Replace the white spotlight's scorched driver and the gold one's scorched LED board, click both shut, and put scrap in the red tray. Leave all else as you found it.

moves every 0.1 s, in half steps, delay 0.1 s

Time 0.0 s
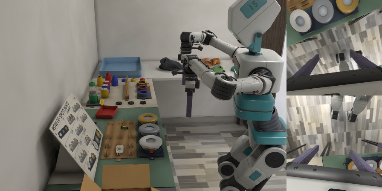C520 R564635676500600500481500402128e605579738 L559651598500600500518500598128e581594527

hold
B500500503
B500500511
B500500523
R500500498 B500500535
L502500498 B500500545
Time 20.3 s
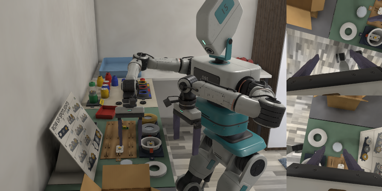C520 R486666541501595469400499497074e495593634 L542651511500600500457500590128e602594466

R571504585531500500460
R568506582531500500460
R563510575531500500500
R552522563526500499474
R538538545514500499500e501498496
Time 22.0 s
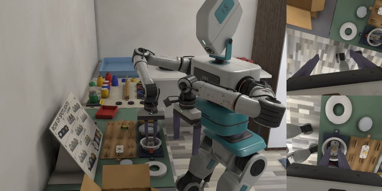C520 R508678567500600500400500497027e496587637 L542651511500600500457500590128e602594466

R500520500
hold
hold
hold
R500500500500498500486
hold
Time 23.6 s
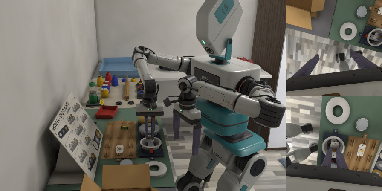C520 R507671568500600500400500496016e496585639 L542651511500600500457500590128e602594466

R423480534
R414494538
R422512537
R440534527e496516519
R462550516
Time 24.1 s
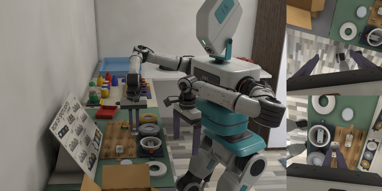C520 R487669577501600500400501496016e496586650 L542651511500600500457500590128e602594466

R483560508
R495562503
R500556500
R500542500
R500528500
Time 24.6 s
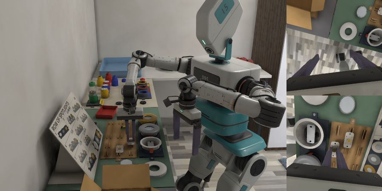C520 R483684578500600500400500496016e494593649 L542651511500600500457500590128e602594466

R500514500
hold
hold
hold
hold
R500500500500500500515
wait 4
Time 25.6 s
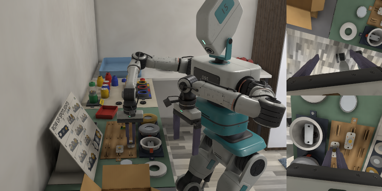C520 R483686579500600500400500496016e494595649 L542651511500600500457500590128e602594466

hold
R500490500
R500472500
R502448498
R504426499
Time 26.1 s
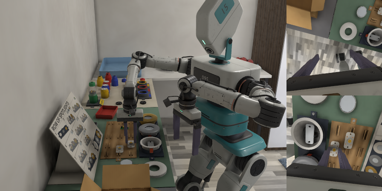C520 R483684578500600500400500496031e494593649 L542651511500600500457500590128e602594466

R522424489e509458504
R550440477e509460486
R575464466e508470472
R590486459e508478458
R584510462500500500508e505492454
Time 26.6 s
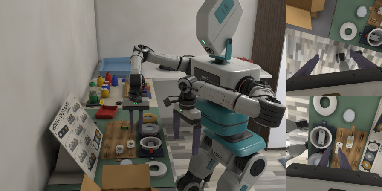C520 R493667574500600500400500496031e496584647 L543651511500600500457500590128e602594466

R567532470
R543544481
R520542490
R505530497
R502514500
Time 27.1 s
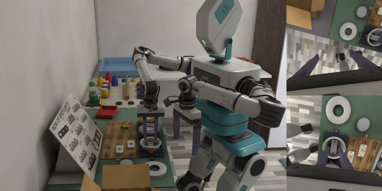C520 R508675567500600500400500496039e496585638 L542651511500600500457500590128e602594466

hold
hold
hold
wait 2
R498512498
R498526498500502500500
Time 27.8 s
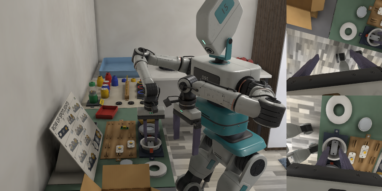C520 R508677567500600500400500496039e496586638 L542651511500600500457500590128e602594466

R500530500
R500526500
R500516500
hold
hold
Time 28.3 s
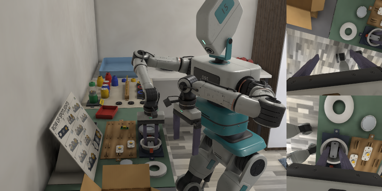C520 R508683567500600500400500497039e496590636 L542651511500600500457500590128e602594466

R500500500500500500486
hold
hold
hold
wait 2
R500496500
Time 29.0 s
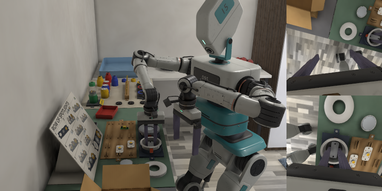C520 R508683567500600500400500497029e496590636 L542651511500600500457500590128e602594466

R500480500
R498460500
R495438505
R486426513
R464438532
